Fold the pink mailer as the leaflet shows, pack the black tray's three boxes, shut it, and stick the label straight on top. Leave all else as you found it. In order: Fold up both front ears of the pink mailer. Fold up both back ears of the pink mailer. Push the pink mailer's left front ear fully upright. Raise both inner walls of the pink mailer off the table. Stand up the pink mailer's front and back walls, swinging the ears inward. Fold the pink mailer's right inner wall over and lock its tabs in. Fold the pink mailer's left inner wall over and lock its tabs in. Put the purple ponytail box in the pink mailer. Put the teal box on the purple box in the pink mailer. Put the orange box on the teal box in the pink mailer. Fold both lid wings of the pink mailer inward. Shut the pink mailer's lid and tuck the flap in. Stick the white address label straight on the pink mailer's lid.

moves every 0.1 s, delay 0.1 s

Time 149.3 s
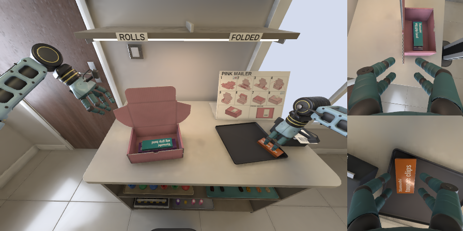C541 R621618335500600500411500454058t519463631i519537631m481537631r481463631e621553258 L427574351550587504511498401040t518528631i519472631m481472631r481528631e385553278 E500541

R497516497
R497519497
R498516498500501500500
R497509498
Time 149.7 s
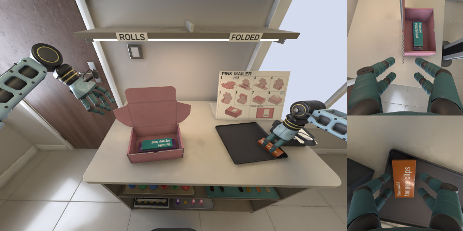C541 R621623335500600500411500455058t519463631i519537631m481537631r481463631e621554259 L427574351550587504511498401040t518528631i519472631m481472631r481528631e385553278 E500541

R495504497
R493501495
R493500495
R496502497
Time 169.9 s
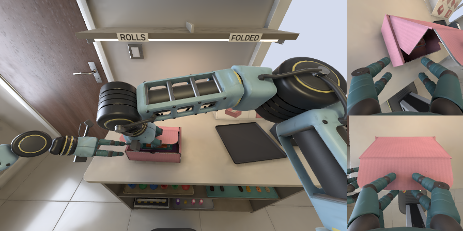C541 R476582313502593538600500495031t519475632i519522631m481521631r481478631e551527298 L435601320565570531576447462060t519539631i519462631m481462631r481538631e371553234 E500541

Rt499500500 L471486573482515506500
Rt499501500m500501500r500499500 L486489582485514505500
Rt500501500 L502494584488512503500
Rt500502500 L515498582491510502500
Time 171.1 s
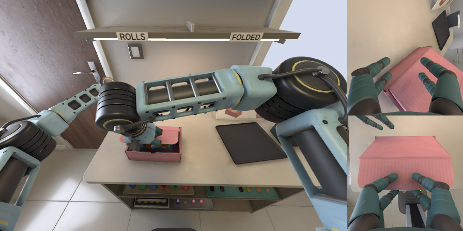C541 R476582312502593538600500495026t519479631i519522631m481522631r481478632e551527297 L469602364566575495565439456060t519538631i519462631m481462631r481538631e406562294 E500541

L559511480
R501501500501501500500t500499501i500501500 L533509481
R502503501505501500500m500500499 L513506487
R503507502510502500500t500499500i500502500r500500499 L504503492
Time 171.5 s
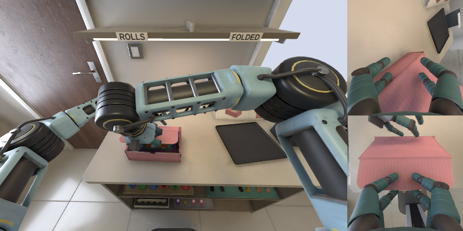C541 R476582313502592539600500494026t519479631i519521631m481522631r481477632e550527297 L483605359566575496566439456060t519538631i519462631m481462631r481538631e407564295 E500541

R504515502522502499500
R504522503534502498500 L501501498499500500500
R503527505543501497500
R502529508545501497500i500501501r500501500
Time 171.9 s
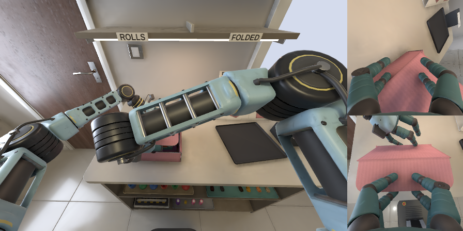C541 R476587314505575566600500493026t519478630i519521630m481522630r481478631e545523295 L483605359567574496565439455060t519538631i519462631m481460631r481538631e407565295 E500541

R502526510535500498500t500503500i500495499m500495499r500506499
R502523511522500499500t499506499i500490497m500490497r500511497 Lm500503501
R503523510508500500500t499509498i500486496m500486496r500515495 L501502497501500500500
R503524509499501500500m500488496 L501502496505500500500m500503500
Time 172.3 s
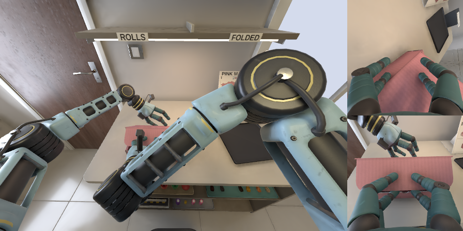C541 R477594316506550586600500493016t520482629i519514628m481516629r481484630e533524291 L483605359567574496565439455060t519538631i519462631m481461632r481538631e407565295 E500541

R503525505491501500500t499504500i500496499m500494499r500506498 L501502494510499500500m500503500
R502525499486501501500t500499501i500504501m500502501r500497501 L501502492515499500500
R501524495482501501500t500490503i500513504m500512504r500487504 L501501491517500499500m500502500r500498500e477501484
R501522493481500502500t499489504 L501502491518500499500e478500484
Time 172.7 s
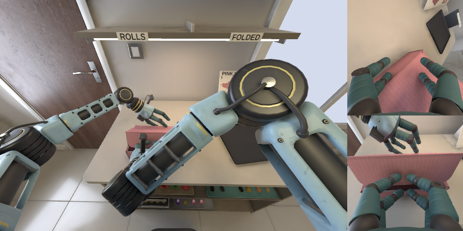C541 R477602316506560580600500493012t519485629i519513628m481513629r481486629e535528293 L483605357567574507565446447060t519538631i519462631m481462631r481539631e401565291 E500541

R500520492483500502500t499488504 L501503491518500499500
R500517492487500501500t499490503 L500503491518500499500
R500513493491500501500 L501503492514500499500r500498499
R500508495494501500500 L501503493510501500500m500502499
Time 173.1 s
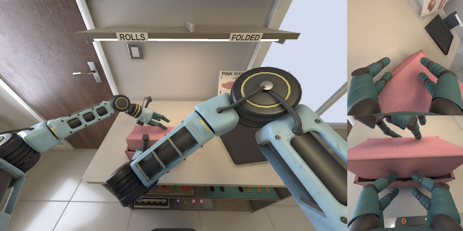C541 R477608313505572569600500493030t518475632i519521631m481521631r481478631e537531296 L483605356569569522564456437060t519538631i519462631m481462631r481539631e395566286 E500541

Rt501497500
R501502499t501499500
R501501500499500501500 L501503497501500500500
Rt501501499 Lr500498501
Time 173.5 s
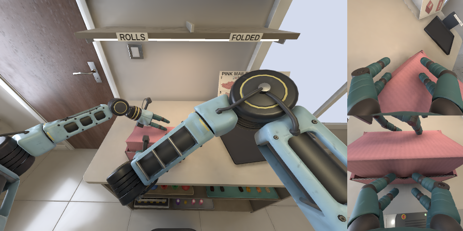C541 R477610313505574567600499493031t518474632i519521631m481521631r481478631e537532296 L483605355569568524564458435060t519538631i519462631m481462631r481539630e393566285 E500541

Rt501502499 Lm500503500
Lr500497501
Rt501503499
R501498497500499500500t501503500 L499504497503499501500m500503501
R502495492500497500500t501503500 L497505496508497501500
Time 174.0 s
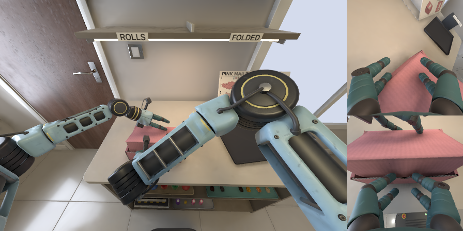C541 R477610313505575567600500493030t519475631i519521631m481522631r481478631e538532296 L483605355570567524563458435060t519538631i519462631m481462631r481538631e393566285 E500541

R514487486498496502500t500503500 L496506494514496501500
R535474482495496505500 L497508493518497501500
R556467485491499508500 L498499491511495504500m500501500
R571467493489506509500 L499483489497490509500m500499500r500493501
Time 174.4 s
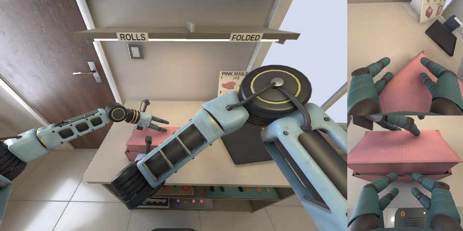C541 R483605308500576564600503497027t519478631i519521631m481522631r481478631e550527297 L482606354569563536566467432060t519538631i519462631m481465632r481542631e389566281 E500541

R578473504488512509500 L498474485480483514500r500492501
R581478513488518508500 L497475481467477518500r500497500e518466523
R580483521489520508500 L495484475460473522500m500499500r500501500
R578486530490521509500e587513461 L495492470457471525500r500503499
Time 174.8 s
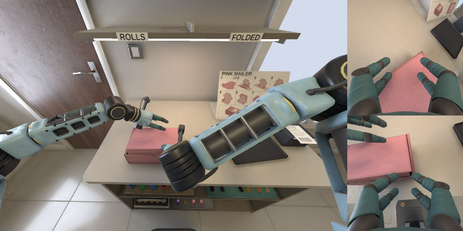C541 R507596310498584554598512484027t519478631i519522631m481522631r481478631e583526291 L480600349552579531581465453060t519538631i519462631m481463632r481535632e393557286 E500541

R575489538493521509500 L496501460462472530500
R571491545495521509500 L498510446472476537500
R570493547498521510500 L498517447483483535500
R572495545501520510500 L497521463492490525500
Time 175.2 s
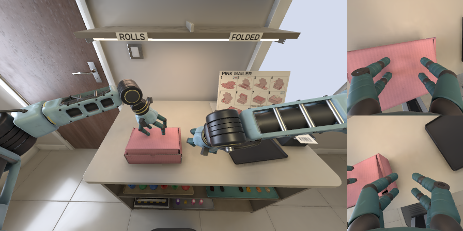C541 R530593322501588547590520461027t519478631i519522631m481522631r481478631e605532278 L478601335516598506598484490060t519538631i519462631m481463631r481538631e404549294 E500541

R576496539505520511500 L497521481m500498499
R579498532507519511500 L498519493
R582499523509519511500 L499509497
R585501514510518512500 L499496498m500499500
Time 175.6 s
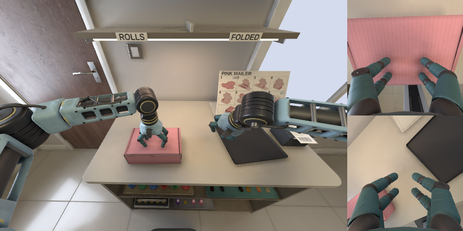C541 R554591335499586550577533445027t519478631i519522631m481522631r481478631e619543261 L477608329500600503600500497060t519538631i519462631m481462631r481538631e407550296 E500541

R586501507511518512500 L496478500500500499500
R587502501512518512500 L489460504500500498500
R586503497513517511500e508539430 L475454511499500495500e482484488
R585504493513517511500 L458461518498501492500m500501500
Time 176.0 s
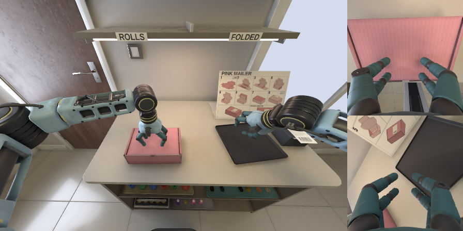C541 R582592338498580561559550436027t519478631i519522631m481522631r481478631e625556238 L475600329501600503600499497060t519538631i519462631m481461631r481538631e404547294 E500541

R584505490513516512500 L444472524498501489500
R583507486513516513500 L436481527498500488500
R583508482513516513500e486529450 L444488523498500489500
R583510478513515514500e483529456 L464493514
